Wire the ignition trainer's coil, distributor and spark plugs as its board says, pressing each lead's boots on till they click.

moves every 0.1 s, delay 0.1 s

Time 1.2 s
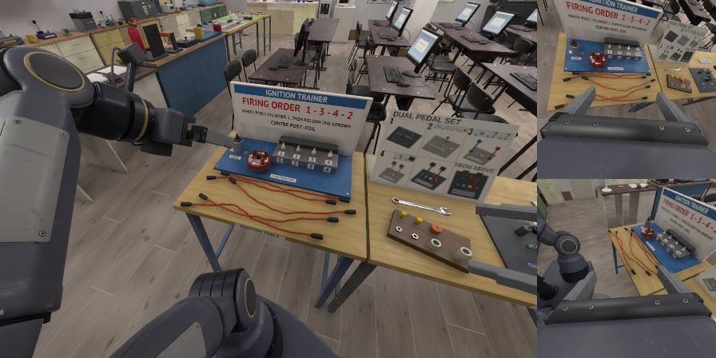C545 R586575297431548555558490581110e582538201 L471561340547564561586479454110e465549234 E541545

hold
B500504505
B501515517
B502530533
B502545549
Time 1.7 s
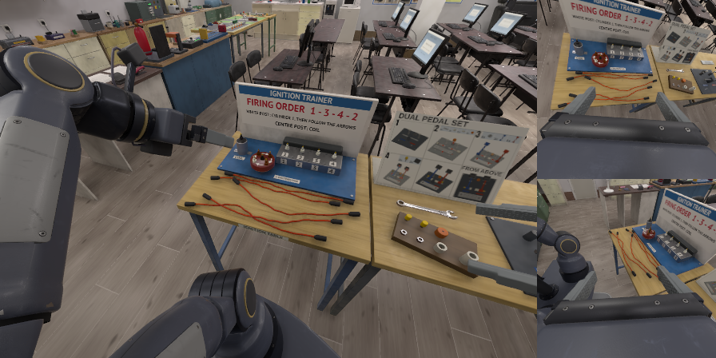C545 R585575297431547555558490581110e581538200 L471560340547564561586480454110e465549234 E541545

B502556561
B502561568
B502562569
B502558565
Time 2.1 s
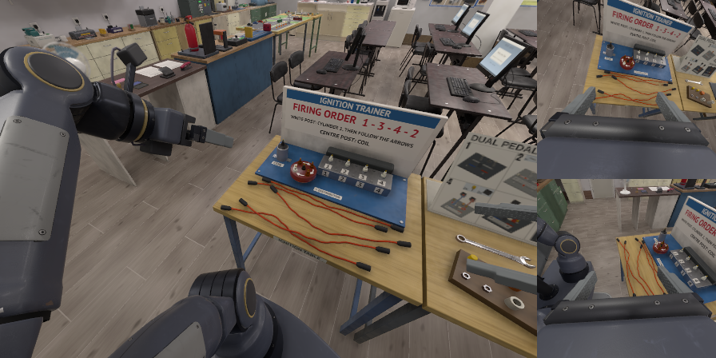C546 R585575297431548555558491581110e583538196 L471561340547564561586479454110e467549233 E541545

B502551556
B502541546
B501525528
B501511513
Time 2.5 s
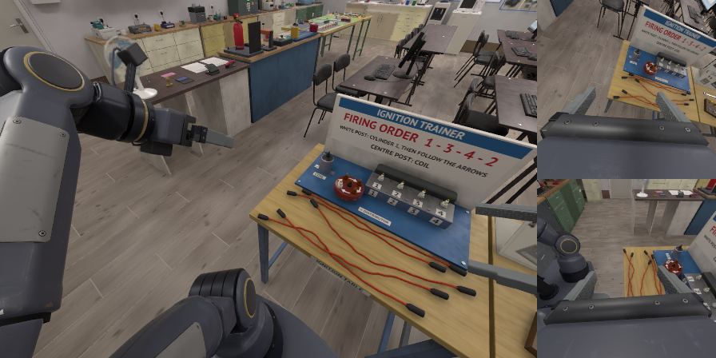C546 R586575297431548555558491581110e583538198 L471561340548564560586479454110e467549232 E541545

hold
hold
hold
hold
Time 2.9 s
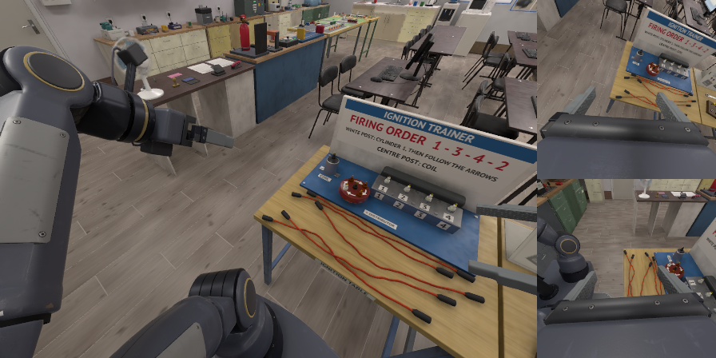C545 R586575297431547555558490581110e582538201 L471561340547564561586480454110e465549234 E541545

hold
hold
hold
E490500
E464500
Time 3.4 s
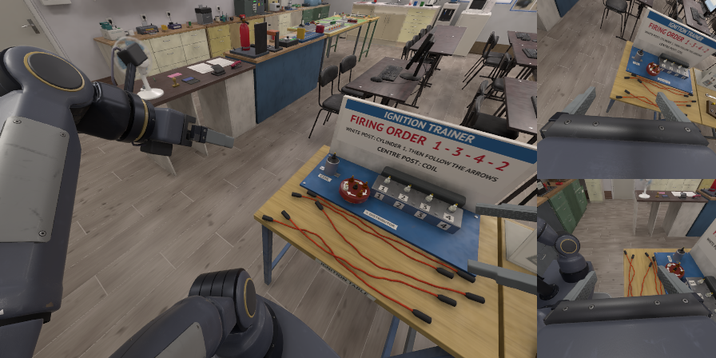C545 R585575297431547555558490581110e582538201 L471561340547564561586479454110e465549234 E541545

E430500
E399500
E384500
E390500
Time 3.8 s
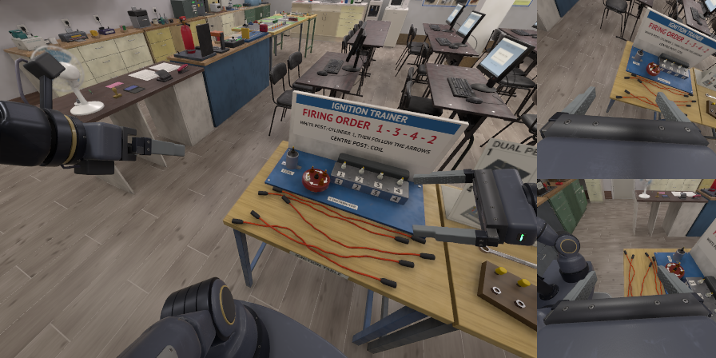C545 R564575317419548534534490594110e587538223 L443561326529564571596479480110e466549223 E525545

E416500
hold
hold
hold
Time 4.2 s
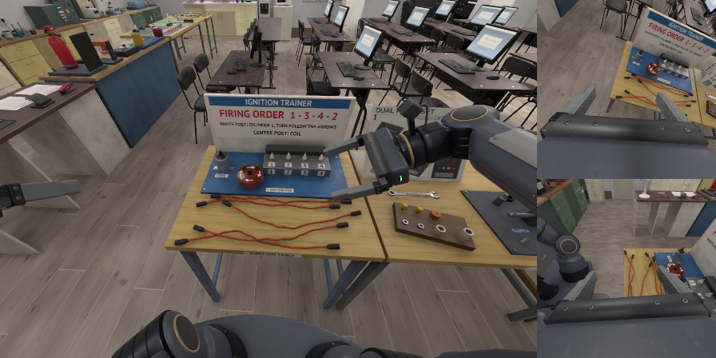C545 R532575332412547505500490600110e585538252 L414561300503564577597479513110e471549210 E506545

hold
hold
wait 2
R504510507500500494460 L503512511496505503460
R508522515500500488460 L506525523491509507460
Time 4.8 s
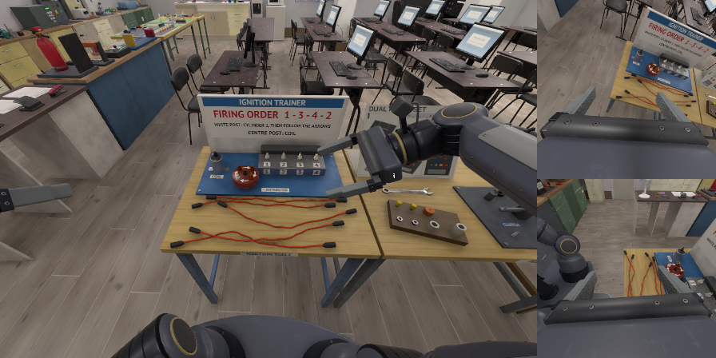C545 R531575332412547503499490600110e585538253 L413561299502564577597479514110e471549210 E505545

R511529520500500484460 L508533532488512509460
R512529521500500484500 L509533532488513510500
R513529521500501483460 L509534531488513510500
R513530521499501483460 L509534531488513510460
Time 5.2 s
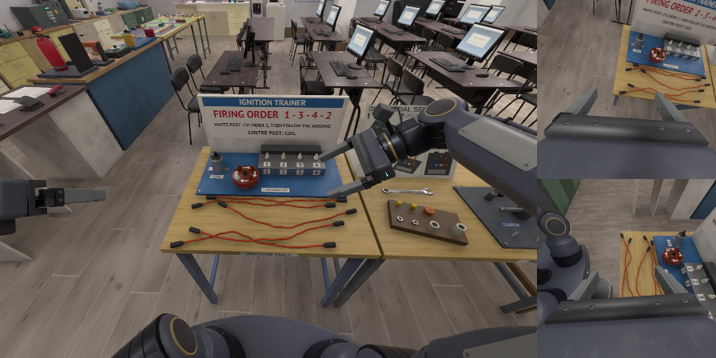C545 R535586339423563503497490599093e585538260 L416572310505575566600492501096e465544215 E505545

R513529520500501483460 L508533531489513510460
R513529520500500483460 L508533532489513510467
R513528520500500483471 L508533531488513510500
R513528520500500483500 L508532530488513510500
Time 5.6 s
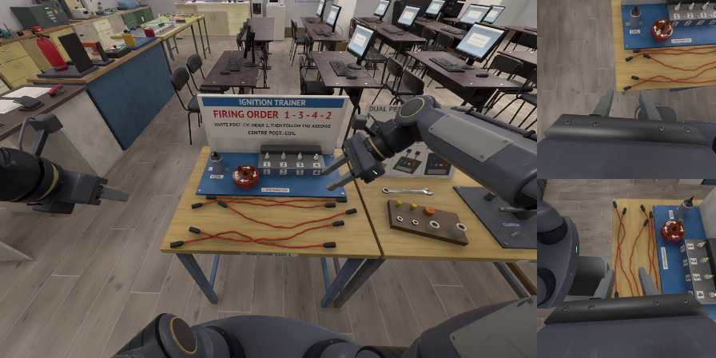C545 R540598348440580504495491600036e583539269 L419587323505586551598504483039e456538226 E505545

R513528520500501483500 L507532530488513509500
R513528519500501484500 L507532530489512509500
R513527519500500484500 L507532530489512510500
R514528520500500483500 L507533531488513510500
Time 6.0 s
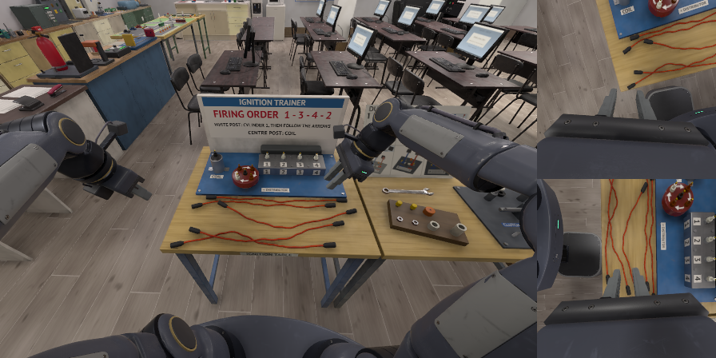C546 R545610357460592504494493600021e580541278 L422600336501594534593512464034e443535241 E505545

R514527519500500483500 L506531530489513510500
R513527518500500483500 L507531529489513510500
R514527518500500483500 L507532530489513510500
R514527519500501484500 L506532530488513510500
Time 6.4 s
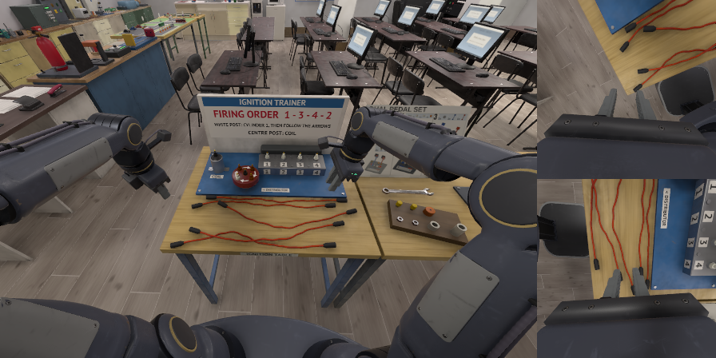C546 R550622365483599504492495600021e575544288 L425614349492598518582516445034e423539262 E505545

R514527519500501484500 L506532530488513510500
R513528518500500483500 L507533530488513510500
R513527516500500483500 L506533528489513510500
R513528515500500483500 L506533528489513510500
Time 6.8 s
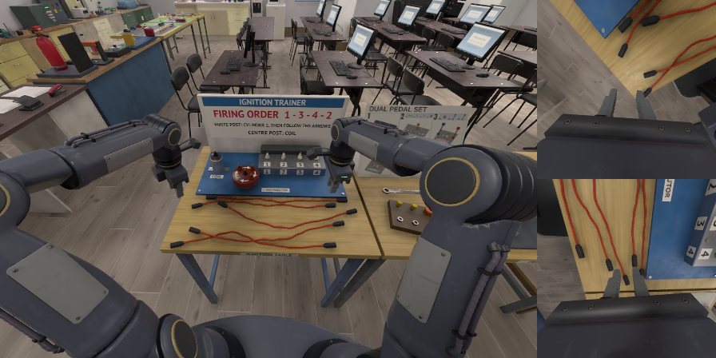C546 R556633373507600504491497600021e567548298 L427627362481598503568515428034e414551288 E505545

R512529513500500483500 L505534527488513510500
R510531512500500483500 L504537525488513510500
R508531508501500483500 L503539520488513510500
R507531504500500484500 L502540514489513510500
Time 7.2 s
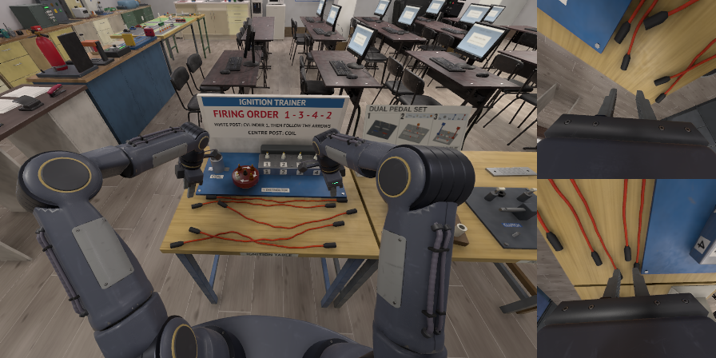C546 R560645379530595504491499600021e557555307 L429642373468594490552509415034e417564310 E505545

R505528501500500486500 L500537507490512509500
R504523499500500488500 L499531502492510508500e510524521
R502513498500500492500 L499519499
R501504499
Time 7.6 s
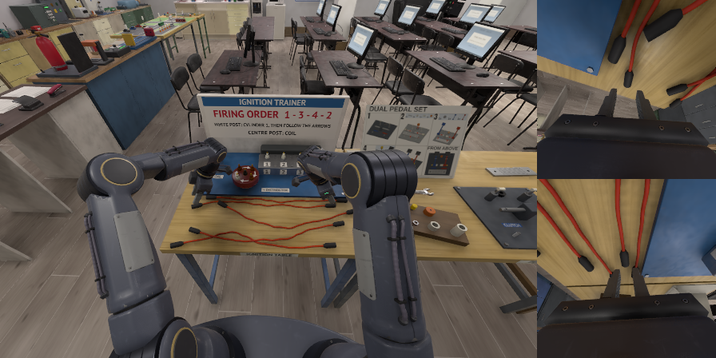C546 R562657380549587504491500600021e546562314 L429657377454587483536501407034e423576322 E505545

L500499498500500500500
hold
hold
R500499499
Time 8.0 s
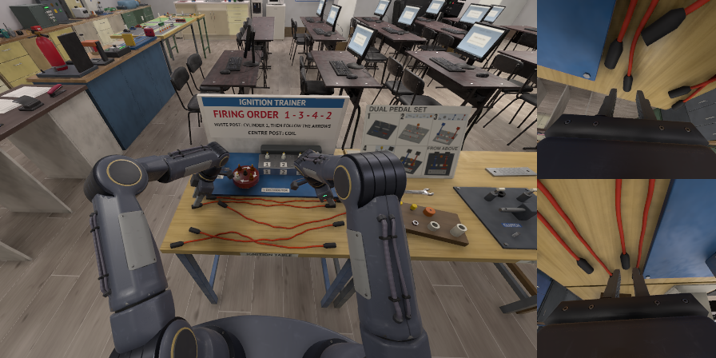C546 R563659381552586504491500600021e545563314 L428659377453586482535500406034e423577323 E505545

hold
R500499498 L501498499
hold
R501499498 L501498498
hold
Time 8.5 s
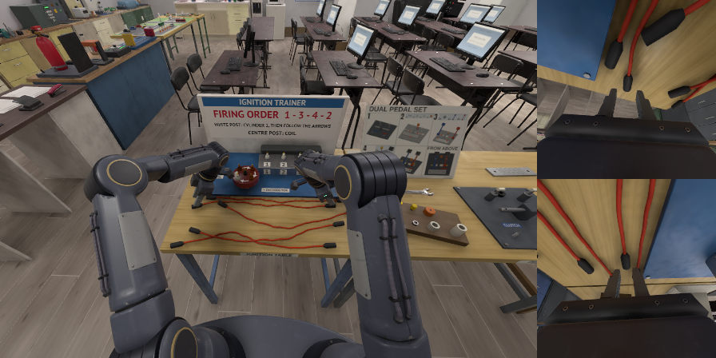C546 R562659380551586504491500600021e545563314 L429659377453586482535500406034e423577323 E505545

hold
R500499499
R500501499500500500503 L500502499
R500505498 L501507498
R500510497 L501511498
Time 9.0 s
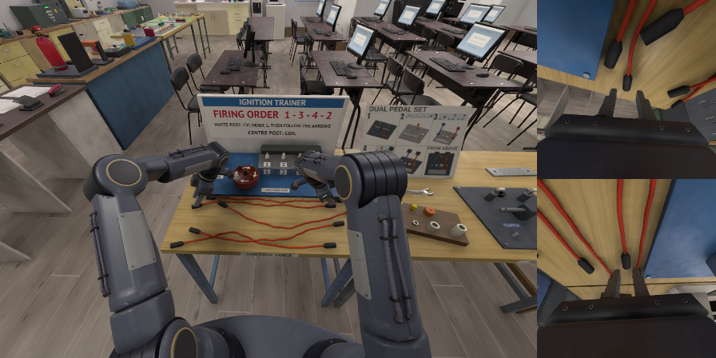C546 R563659380551586504491500600021e545563314 L429659377453586482535500406034e423577323 E505545

R500513498 L501512499
R500514499 L500512499
R501513499 L500511499
R501509499 L500508499
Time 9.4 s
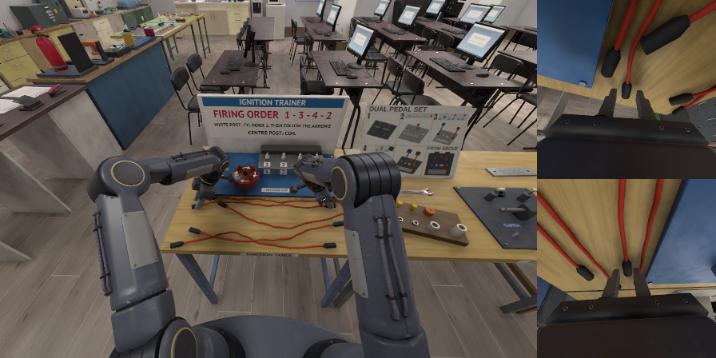C546 R562664380552586504491501600024e544565316 L429664377453586482535500406034e424579324 E505545

L501503499
R500500499
hold
R500499499501500500476 L500499499500500500466
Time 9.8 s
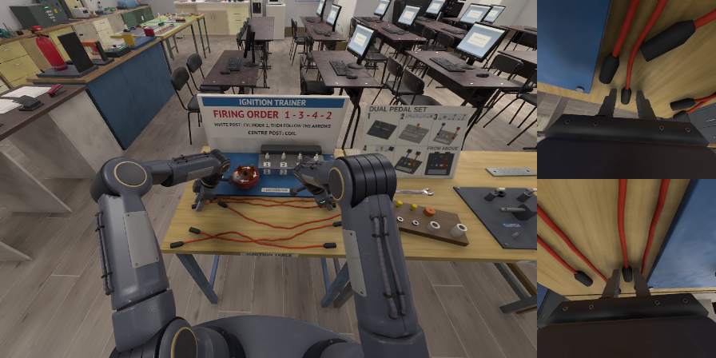C546 R563666380552586504491501600024e544566317 L429667376453586482535500406034e424580325 E505545

hold
hold
hold
hold
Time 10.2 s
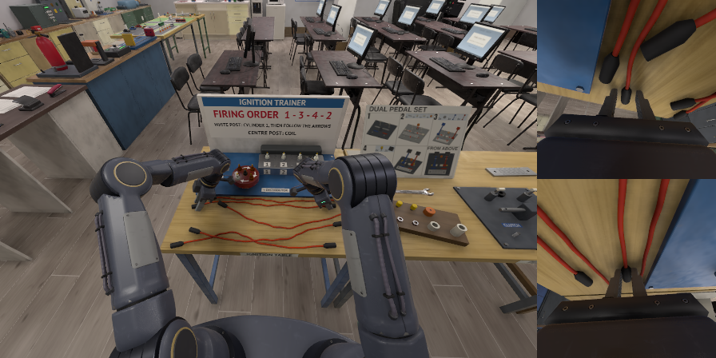C546 R562666380552586505491500600016e543566316 L429667376453586482535500406025e424580325 E505545

hold
hold
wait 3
R498489499502502504500 L503488500503499497500
R496479499505505508500 L505477501505498493500
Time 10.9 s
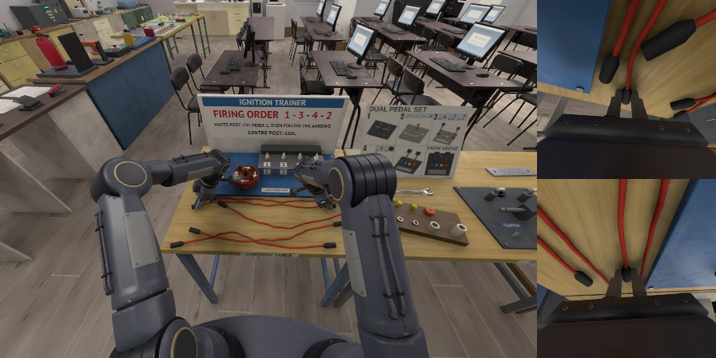C546 R562666380551586505491500600016e543566316 L429667376453586482535500406016e424580325 E505545

R495472499508508512500 L506471501507497490500e485484483
R495474500508510513500 L507474501508496488500
R495476501509510514500 L507476503509495487500
R495476503509510514500 L508475503509496486500
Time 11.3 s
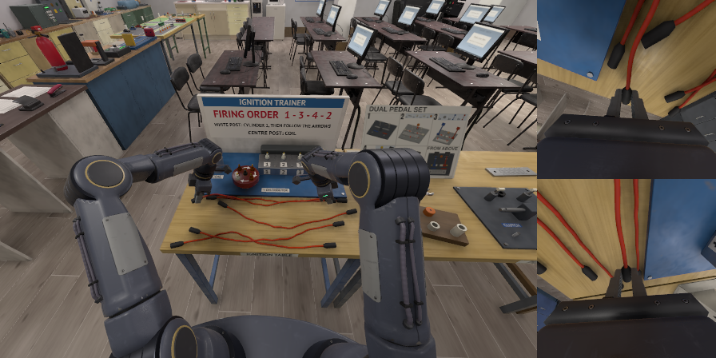C546 R560656380537592509503489599016e550559311 L431656378467594490540504408016e419574319 E505545

R496476504509510514500 L510475504509496486500
R496475506509510514500 L512475505509496486500
R497477509509510514500 L515478507509496487500
R498479512509510514500e520495491 L516480508509496487500
